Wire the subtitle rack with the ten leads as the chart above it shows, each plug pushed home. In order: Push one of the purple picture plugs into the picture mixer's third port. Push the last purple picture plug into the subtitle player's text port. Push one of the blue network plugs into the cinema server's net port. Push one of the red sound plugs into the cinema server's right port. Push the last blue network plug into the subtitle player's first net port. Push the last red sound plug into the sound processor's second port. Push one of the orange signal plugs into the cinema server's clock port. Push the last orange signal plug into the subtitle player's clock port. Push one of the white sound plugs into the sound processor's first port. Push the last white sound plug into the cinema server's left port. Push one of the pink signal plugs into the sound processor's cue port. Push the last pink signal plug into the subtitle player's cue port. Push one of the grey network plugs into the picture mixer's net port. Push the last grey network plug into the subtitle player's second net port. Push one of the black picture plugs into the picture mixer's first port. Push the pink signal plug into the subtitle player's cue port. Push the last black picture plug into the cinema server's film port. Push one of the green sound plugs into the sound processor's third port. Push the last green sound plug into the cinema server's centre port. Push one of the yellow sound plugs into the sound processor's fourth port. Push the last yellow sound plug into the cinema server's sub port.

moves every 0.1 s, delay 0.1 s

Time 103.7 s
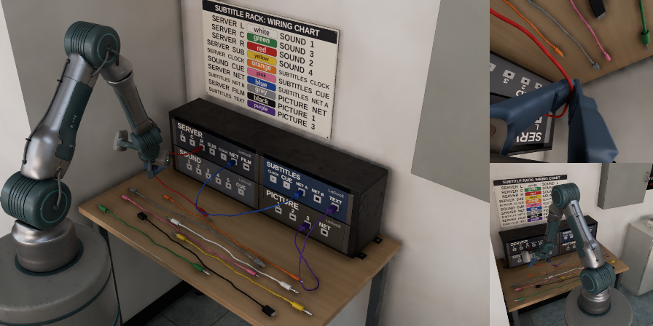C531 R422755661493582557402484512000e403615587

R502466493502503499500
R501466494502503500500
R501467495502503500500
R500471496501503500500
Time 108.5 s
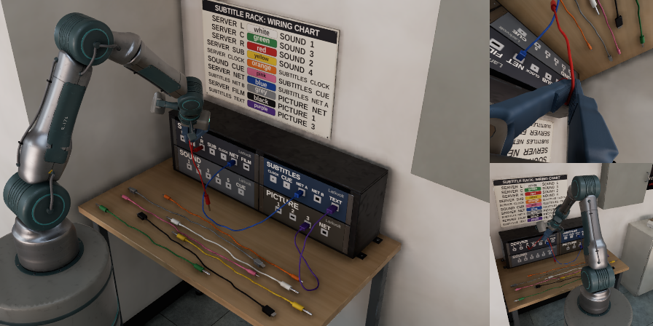C531 R455722651490586550402484507000e407607567

R497494504501501499500
R493494511501502499500
R488492518
R485490521501502499500
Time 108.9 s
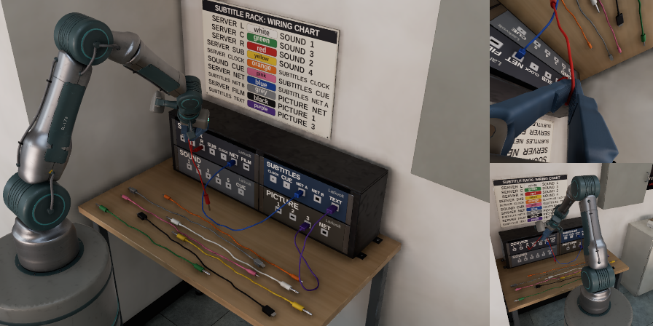C531 R454722654491586550402484509000e405607569

R483490523500502500500
R480492522500503500500
R479494521
R479495520500502500500
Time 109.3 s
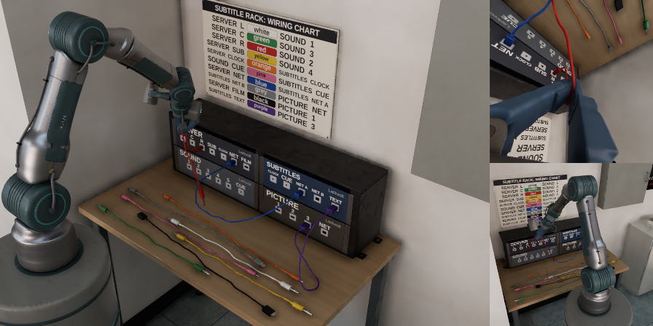C531 R447719663493586550402485512000e401607571

R478497519500502500500
R477499518500502500500
R476501516500502500500
R477502515500502500500
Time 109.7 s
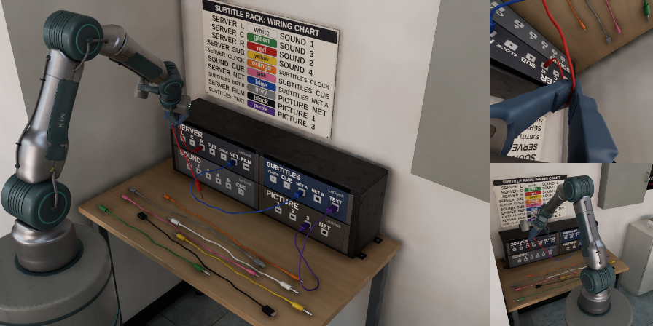C531 R439718671495587550402485515000e398607575

R479503512500502500500
R483503509500502500500
R490501504
hold
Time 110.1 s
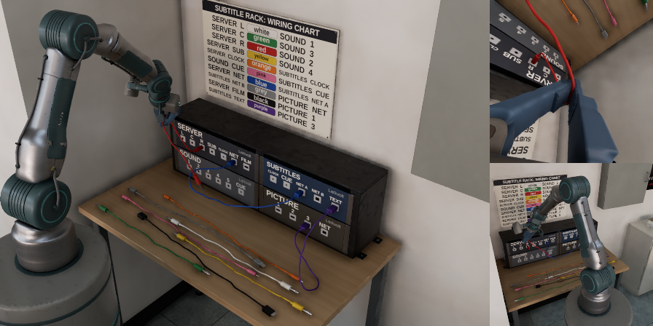C531 R431720676496587549403486518000e395607577

hold
R500498499
R501500496501498500500
R505502489501495500500
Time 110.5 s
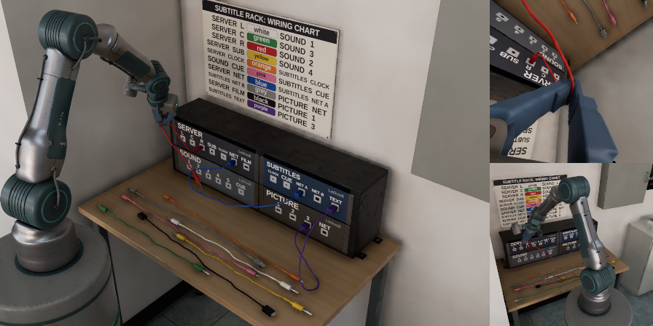C531 R431720676496587549403486518000e396607577

R509507481500493500500
R512513474500491500500
R512521471500490501500
R512525471500490501500
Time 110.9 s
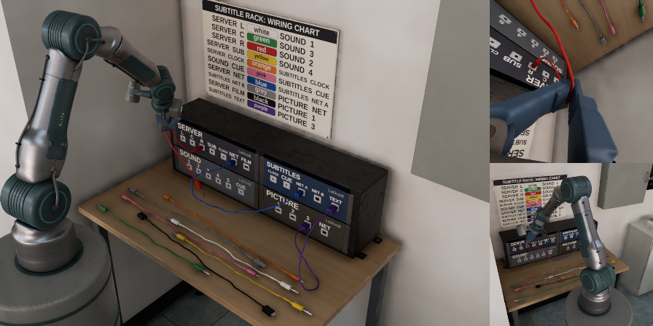C531 R435724668491587549401485507000e400608575

R509529474500490500500
R507532478500490500500
R504535482500490500500
R503537486500490500500
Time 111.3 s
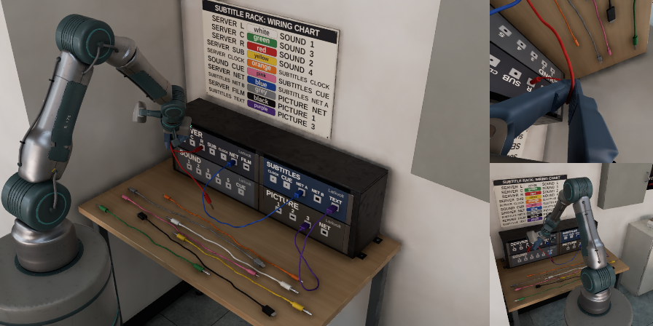C531 R439737659482586548402484493000e408612578

R501538489500490500500
R500539492500490500500
R500539495500490500500
R499539498500490500500
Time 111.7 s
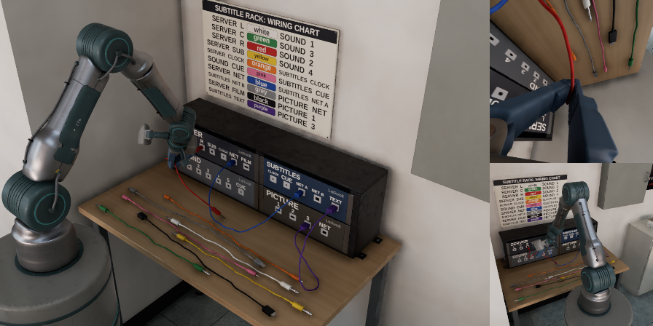C531 R439753655475586545404484479000e418621585

R498539501500490500500
R498538504500490500500
R498535506500491500500
R499529507500492500500
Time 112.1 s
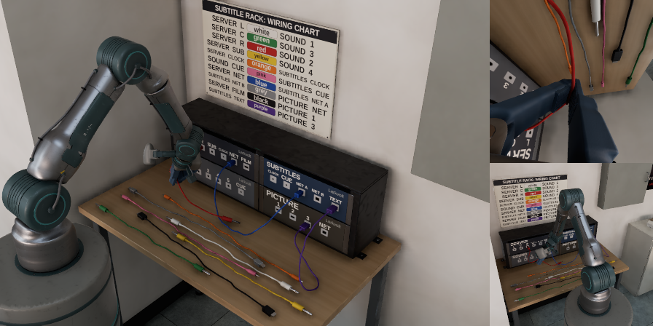C531 R439769656468585541408483465000e426633593

R499520505500494500530
hold
R499501500501499500500
hold
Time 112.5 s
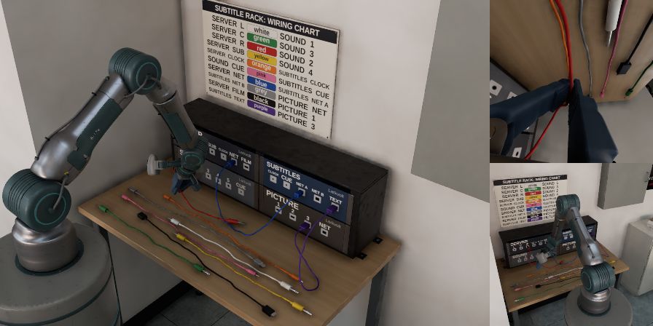C531 R439776658465585539411483458017e428638596

hold
hold
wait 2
R504503497500499498504
R510508495501499497500
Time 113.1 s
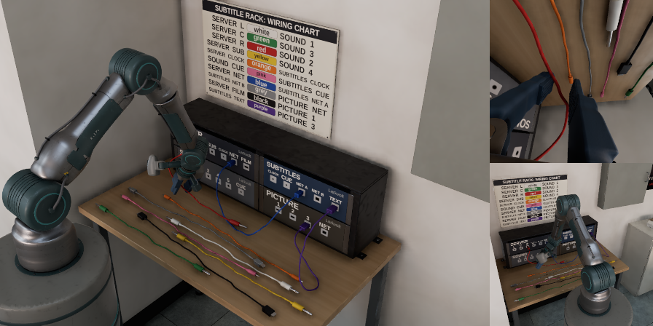C531 R439776658465585539411483458030e428639596

R518514491501499496500
R523517489502499496500
R525518487502499495500
R524518487501499495500
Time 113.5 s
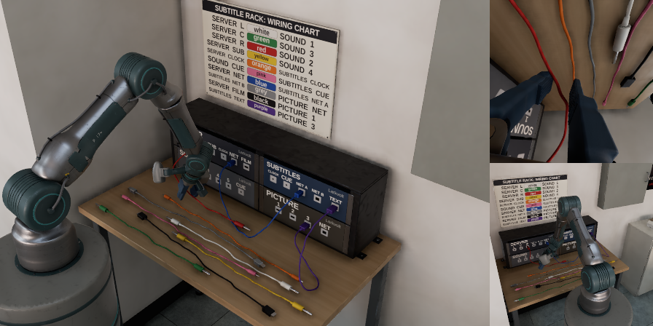C531 R446781655468586540411488456034e432642596

R520514489501499496500
R516511491501499496500
R509505494
hold
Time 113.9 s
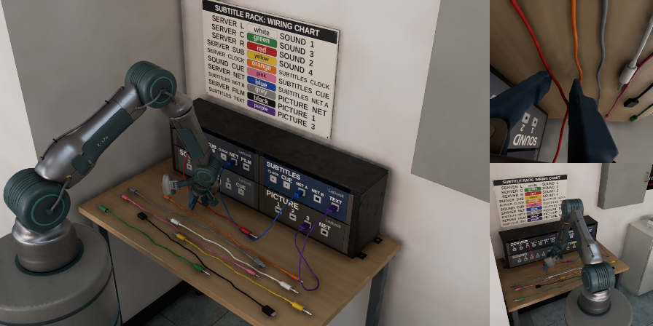C531 R455788650473587541411494454034e439648594

hold
R498499500500500500466
hold
hold
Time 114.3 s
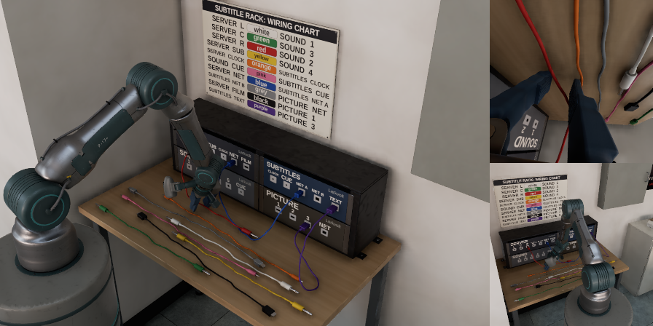C531 R455789650473587541411494454024e439648594

hold
hold
hold
hold
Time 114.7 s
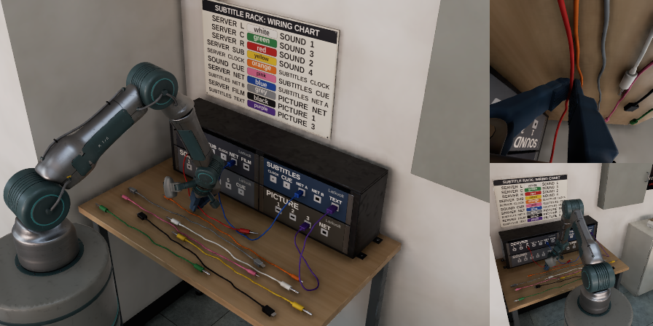C531 R455789650473587541411494454003e439648594

R498498499500500500540
R498497498500500500540
R500488494500500500540
R504477489500500500537
R508466483
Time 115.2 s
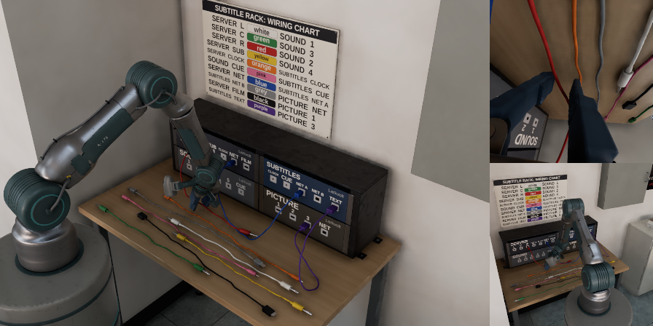C531 R456784648473587542411494454043e438644591

R510461481500501500481
R506468484501507500500
R500478490501513501500
R497485493501517501500
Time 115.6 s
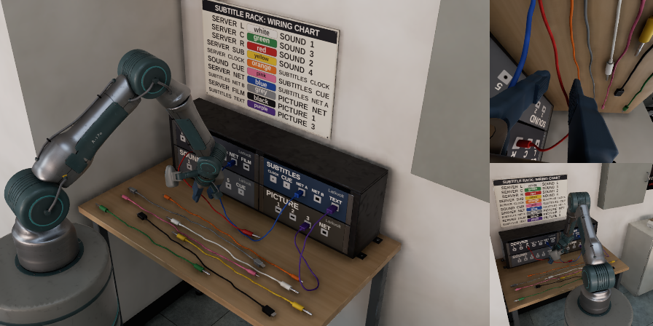C531 R459772642476586545407494463024e435634584

R500485493501519501500
R503486491502520501500
R506487490502520502500
R509490491502520501500
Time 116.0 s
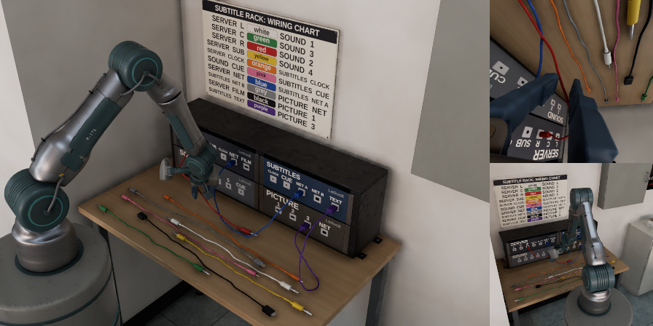C531 R460767639488585551401493489024e431627579

R512492492502520501500
R514495491502520501500
R515496491502520500500
R516497492502520500500
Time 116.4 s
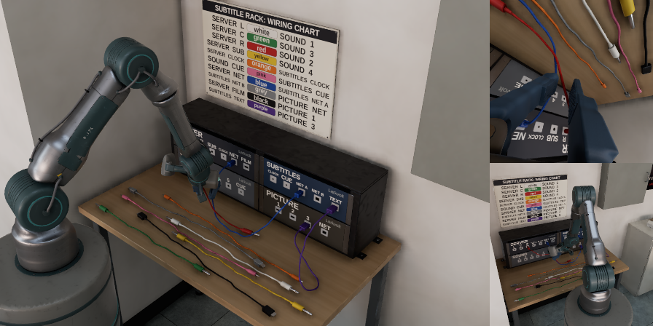C531 R466765635502583555402491517024e430625576

R515497493502520500500
R516498493503520500500
R515499493503520499500
R516500493502520499500
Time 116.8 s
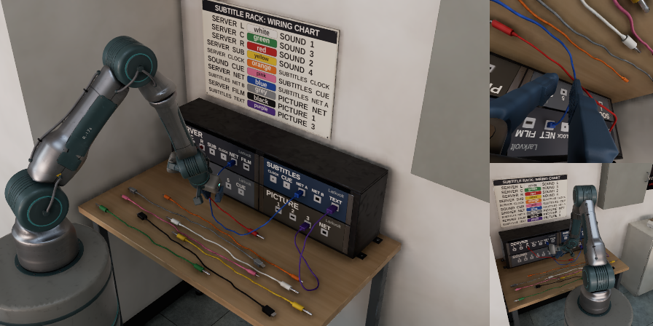C531 R473765633518581555411490544024e430624576

R516500494502520499500
R516500493502520499500
R516500493502520499500
R516500493502520499500
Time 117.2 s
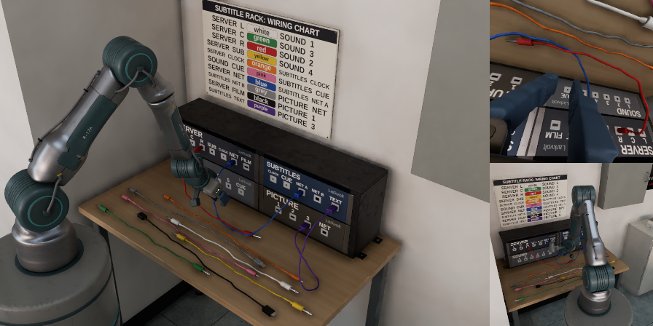C531 R480765630533580550426489567024e429625577

R516501493502521499500
R516501493502521498500
R516501493502520498500
R515502493502520498500
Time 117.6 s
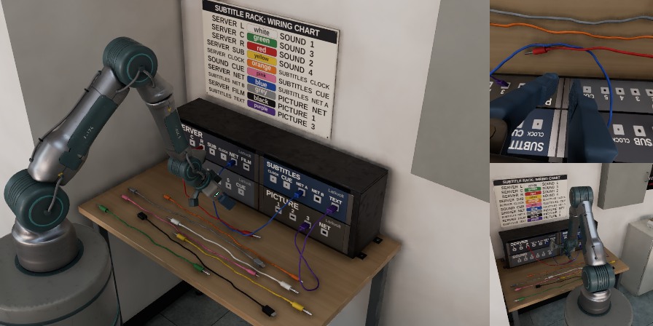C531 R487766627547578540448488584024e429626580

R515503493502520498500
R514504493501521498500
R515504493501521498500
R513506493501521498500
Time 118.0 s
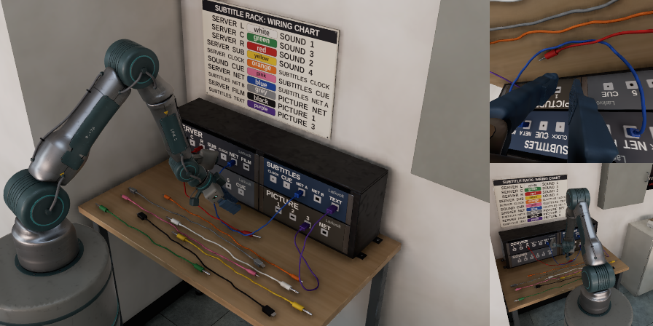C531 R493768625559577526474487596024e429630585

R512508493501520498500
R510510493501520498500
R507511495501520497500
R503510496501518498500
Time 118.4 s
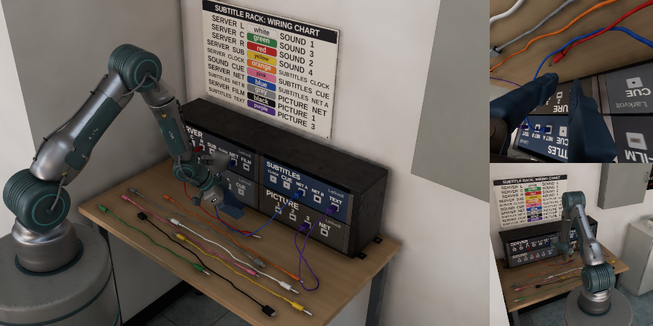C531 R498773622566575510501486599024e430635592

R501507497500514498500
R500503498500508499500
R499501499500503499500
hold
